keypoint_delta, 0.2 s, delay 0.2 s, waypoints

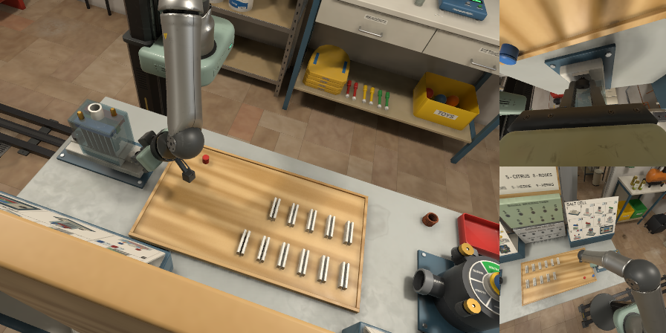R -197 700 513, -59 74 34, -49 1 -87, 25. Base. Camera 757, 10 81 58, 99 -13 0

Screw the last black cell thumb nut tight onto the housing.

R449501463596500542602499611 B500500500
